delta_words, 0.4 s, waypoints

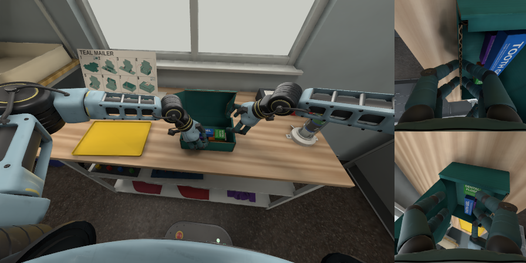R 148 399 380, -38 83 41, -9 41 -91, 52, tips 18 -34 131, 19 34 131, -19 34 131, -19 -30 131. L 18 464 316, 43 90 4, 9 -9 99, 0, tips 19 5 130, 19 -7 130, -19 -6 130, -19 7 130. Base. Head 6 50. Camera 521, 0 77 63, 100 0 0

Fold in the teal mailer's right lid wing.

R right 66 up 6 near 22 tipnear 12 tipleft 1 close 1t500500500i500500500m500500500r500496501 L right 1 down 1 near 1 tipaway 0t500478487i500533478m500533476r500469477 B500500500
